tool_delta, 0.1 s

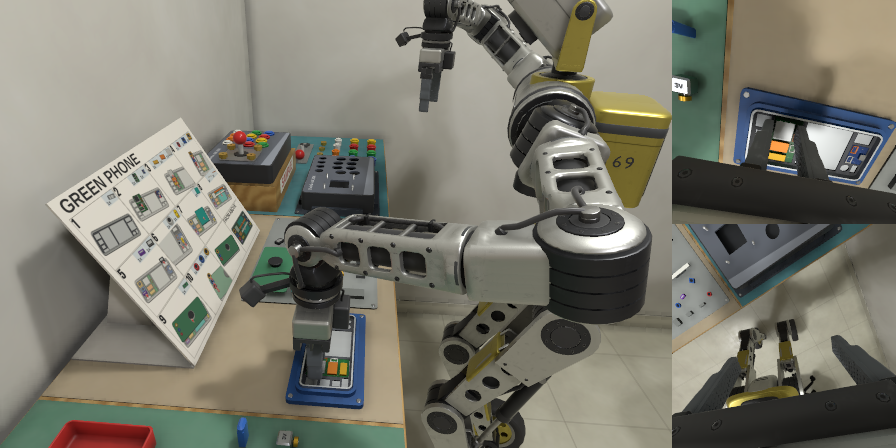R 227 224 1051, 0 100 0, 37 0 93, 110. L -20 473 461, 0 100 0, 8 0 100, 26. Base. Camera 496, 1 47 88, 100 -2 0

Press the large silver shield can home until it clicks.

L500500496500500500500 B500500500
